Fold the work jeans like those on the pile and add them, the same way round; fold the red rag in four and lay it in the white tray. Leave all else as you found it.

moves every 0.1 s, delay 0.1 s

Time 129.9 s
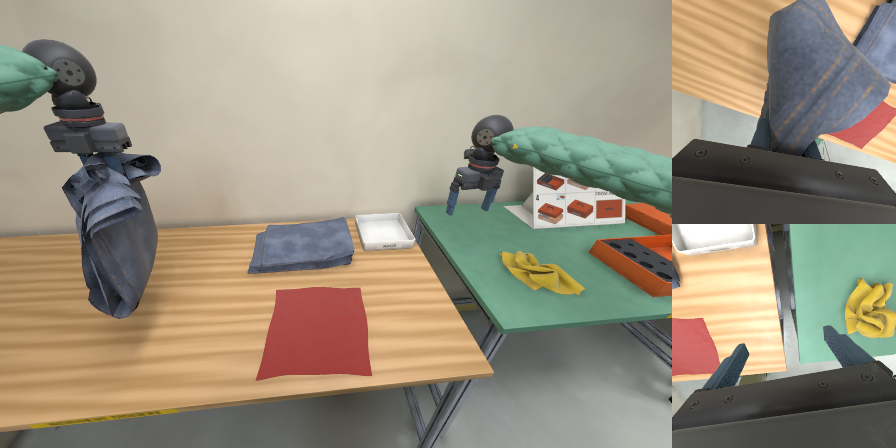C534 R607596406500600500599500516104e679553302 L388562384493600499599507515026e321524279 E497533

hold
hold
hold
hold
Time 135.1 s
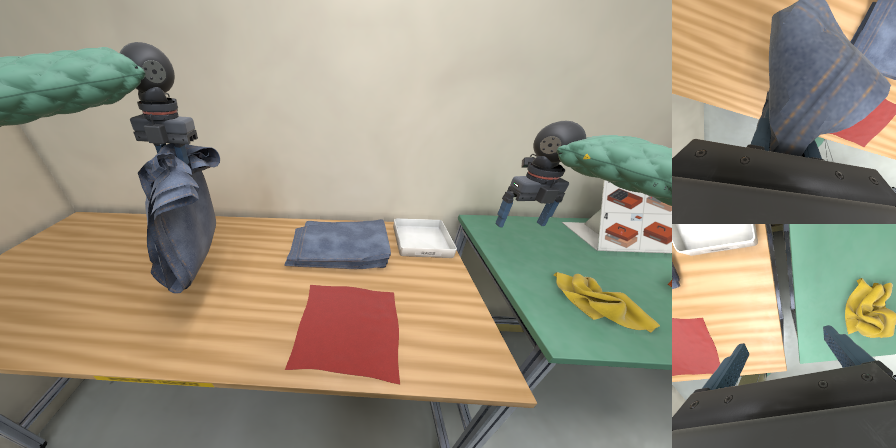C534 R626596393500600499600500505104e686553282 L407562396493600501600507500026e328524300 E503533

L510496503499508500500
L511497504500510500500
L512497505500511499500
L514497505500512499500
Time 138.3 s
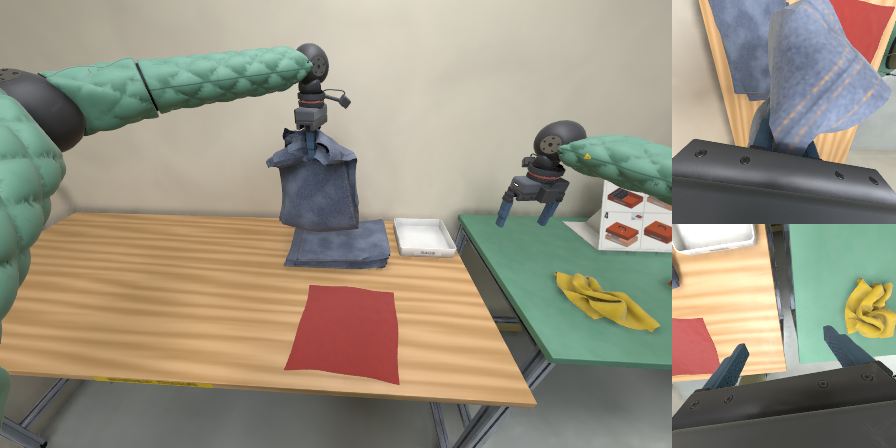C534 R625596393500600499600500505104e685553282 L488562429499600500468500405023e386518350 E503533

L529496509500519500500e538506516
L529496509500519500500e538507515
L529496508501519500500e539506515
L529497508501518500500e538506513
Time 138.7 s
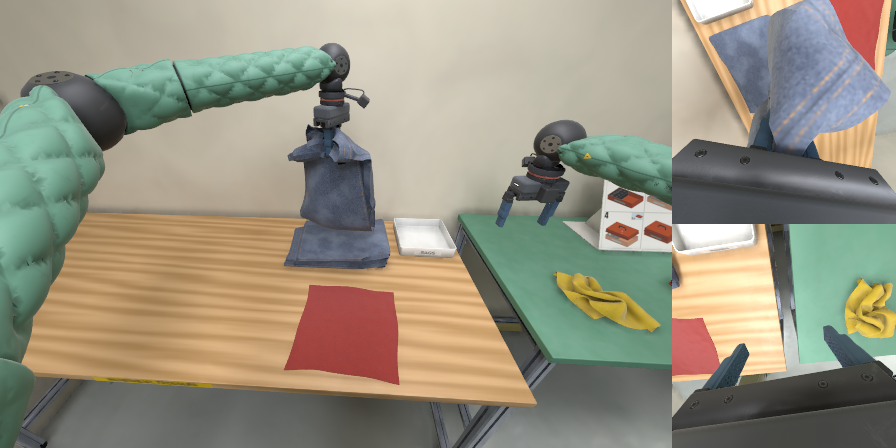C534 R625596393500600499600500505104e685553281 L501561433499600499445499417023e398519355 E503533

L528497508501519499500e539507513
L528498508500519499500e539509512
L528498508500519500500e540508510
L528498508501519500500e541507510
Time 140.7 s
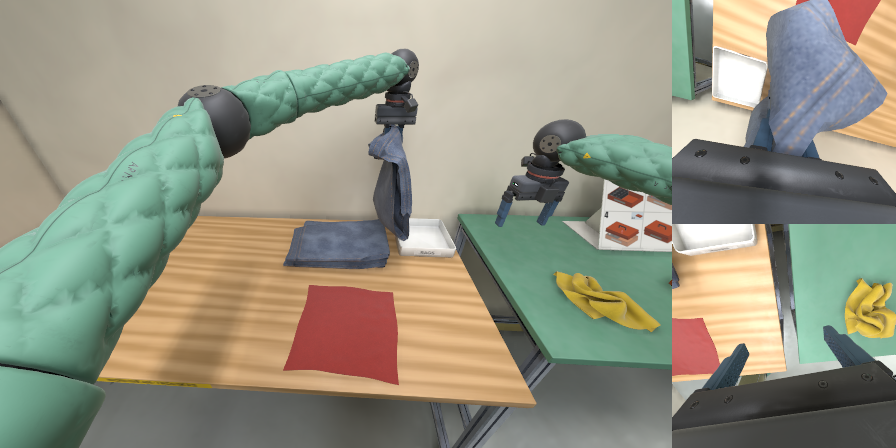C534 R624596393500600499600500505104e684553281 L545564446499600500400499500022e447524363 E503533

hold
hold
L498497499500501499492
hold
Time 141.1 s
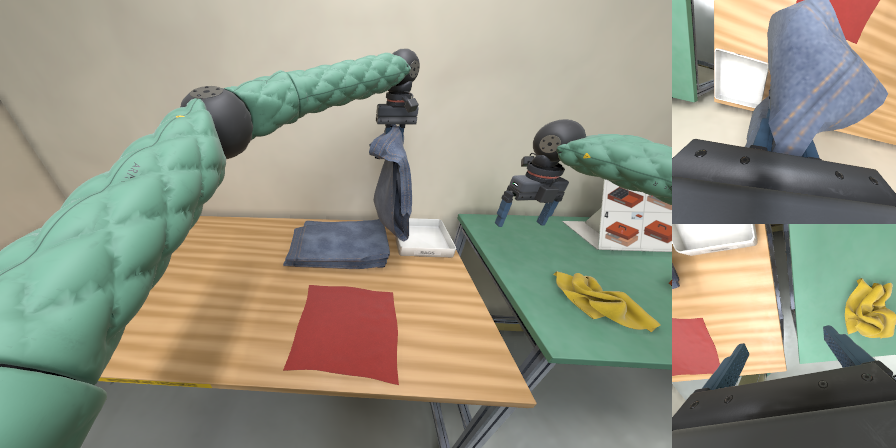C534 R624596393500600499600500505104e684553281 L545564447500600500400500502022e448525364 E503533

L499496498
hold
L499496498
L498496498
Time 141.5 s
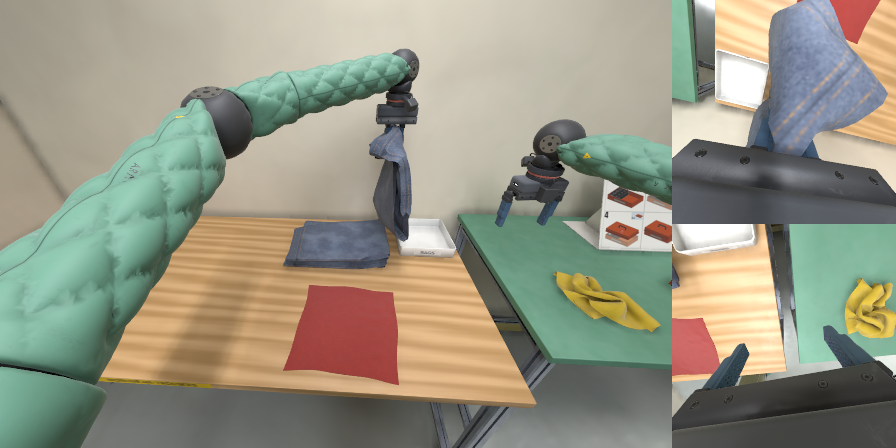C534 R624596393500600499600500505104e684553281 L545564447500600500400500502022e448525364 E503533

hold
hold
hold
hold
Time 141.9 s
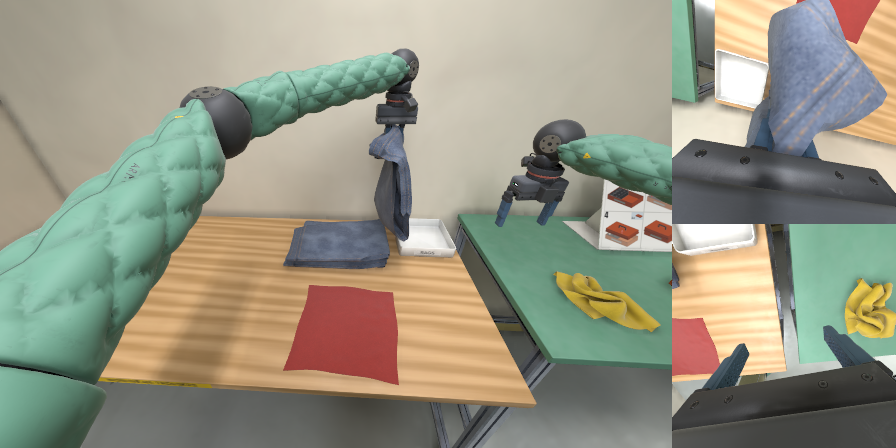C534 R624596393500600499600500505104e684553281 L545564447500600500400500502022e448525364 E503533

hold
hold
hold
hold
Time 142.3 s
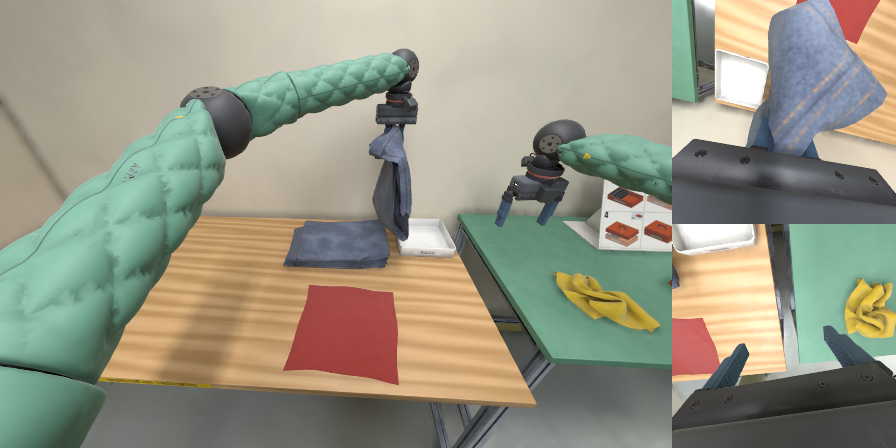C534 R624596393500600499600500505104e684553281 L545564447500600500400500502022e448525364 E503533

hold
hold
hold
hold
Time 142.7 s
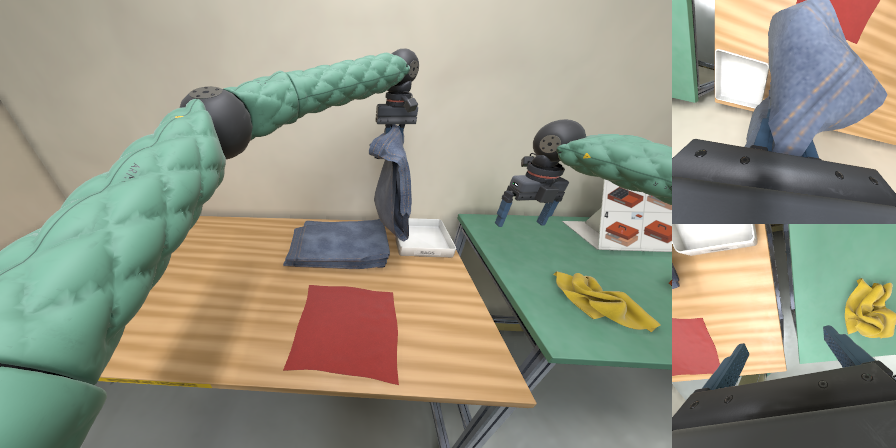C534 R624596393500600499600500505104e684553281 L545564447500600500400500502022e448525364 E503533

hold
hold
hold
hold
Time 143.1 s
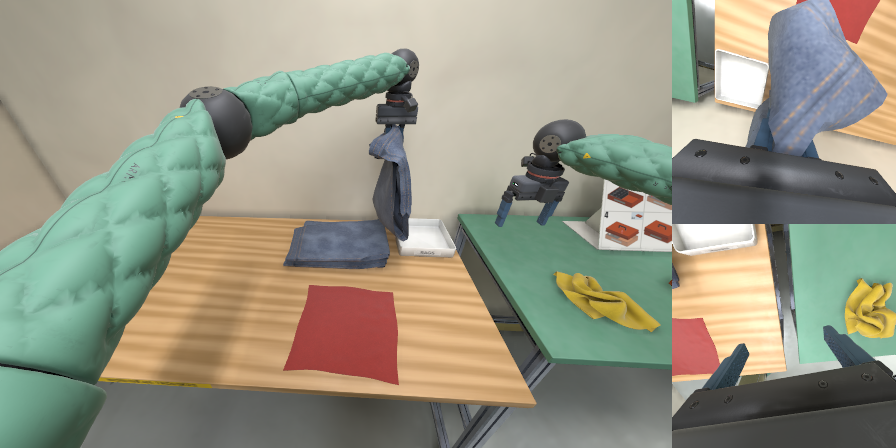C534 R624596393500600499600500505104e684553281 L545564447500600500400500502022e448525364 E503533

hold
hold
hold
hold
L498500499
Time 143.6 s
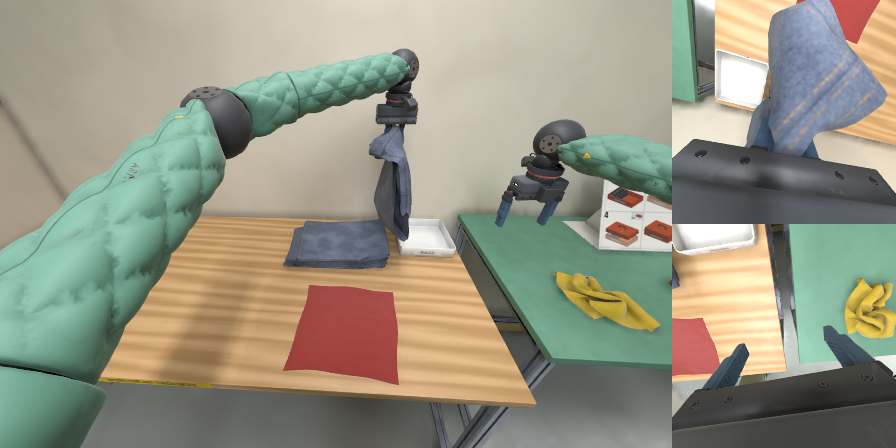C534 R624596393500600499600500505104e684553281 L545564447500600500400500502022e448525364 E503533

L498504501501503499500
L498510502501505499500
L497513503500506499500
L497518503500507498500
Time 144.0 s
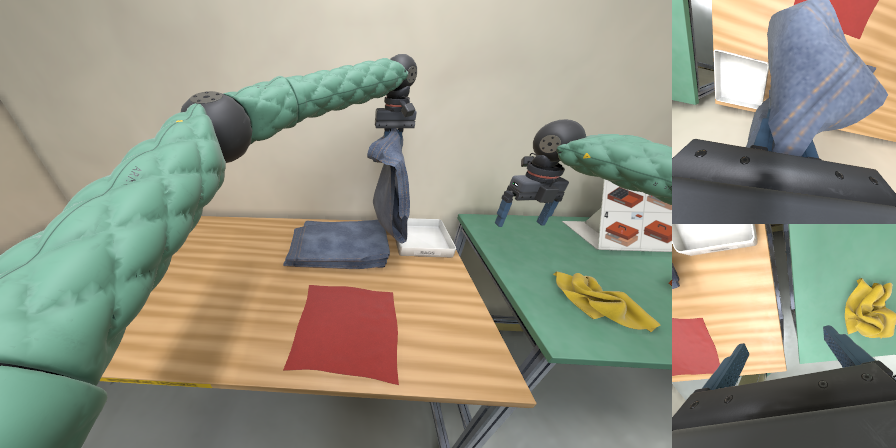C534 R624596393500600499600500505104e684553282 L545568448501600500400501506022e448527364 E503533

L495522504500508497500e508520504
L493525503501507496500e501521504
L490524501501504495500e496523505
L485527500500502493500e488526505
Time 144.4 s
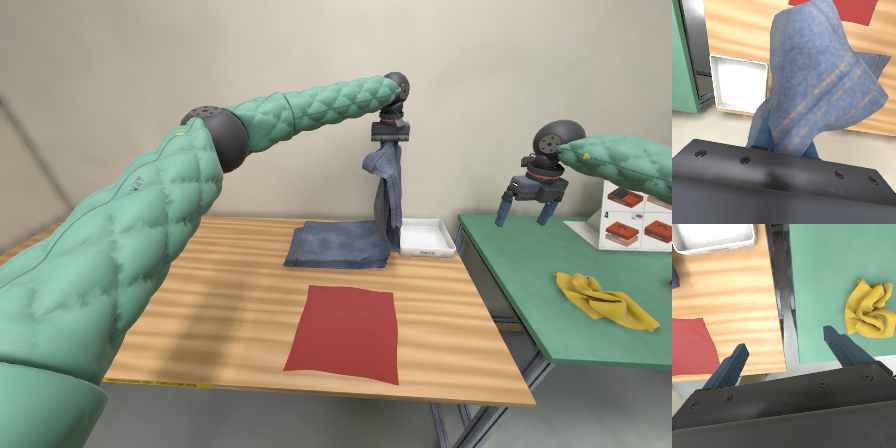C534 R624597393500600499600500505104e684553281 L543578450504600500401504515022e445532365 E503533

L482525499500501493500
L479524499500500493500
L479522499499500492500
L479520499499499492500
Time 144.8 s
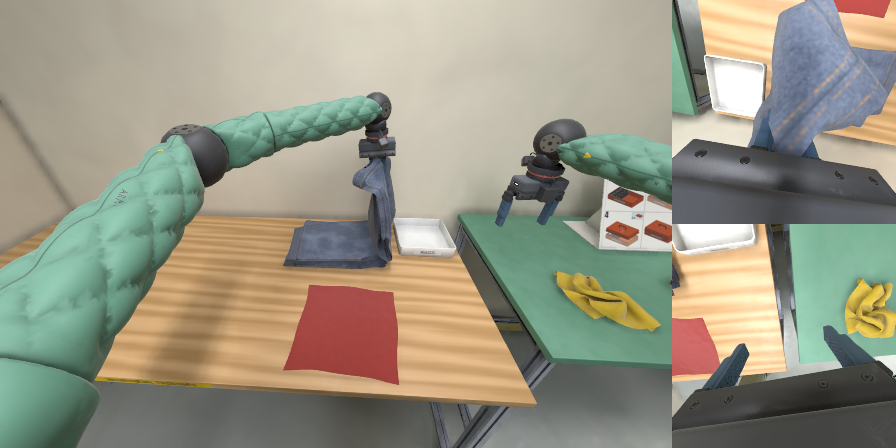C534 R624596393500600500600500505104e685553281 L536590450513599500402513515022e433540367 E503533

L477521499499499492500e479525500
L476519499499499492500e479522499
L475519499499498491500
L476518499499498491500
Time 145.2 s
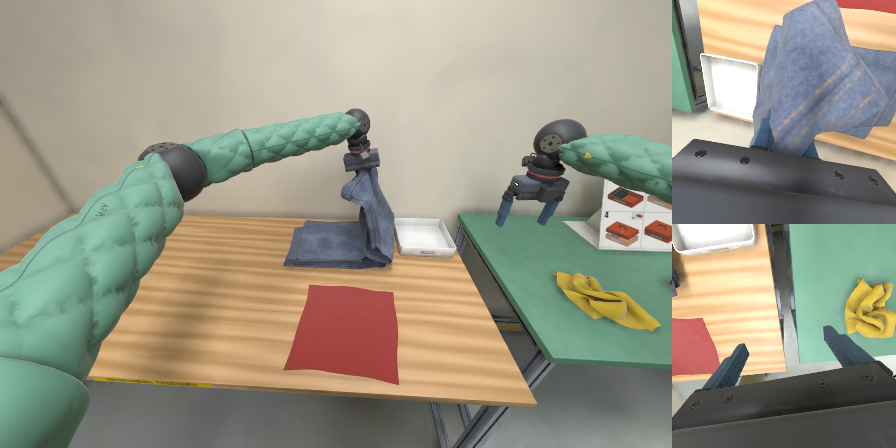C534 R624596393500600499600500505104e685553281 L527599450524597499404524513022e420548366 E503533

L476519499499498492500
L476518499499499492500
L475520499499499492500
L476519499499498491500e482524495
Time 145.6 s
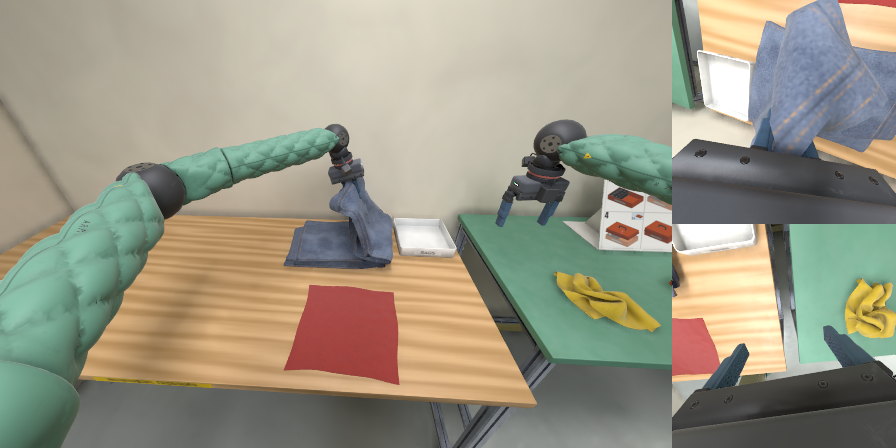C534 R625596393500600499600500505104e685553281 L518608450534594498406534510021e407558364 E503533

L476519499499498491500
L476517499499499492500
L479516499499499493500
L483513499499499494500
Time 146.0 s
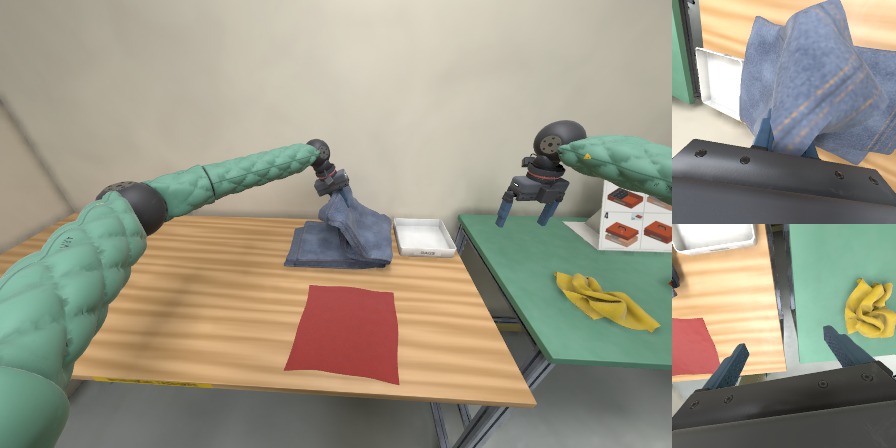C534 R625596393500600499600500505104e685553281 L509617451544590498410544507021e396566361 E503533

L485510499499499494500
L489506498499499496500
L491504499499499497500
hold
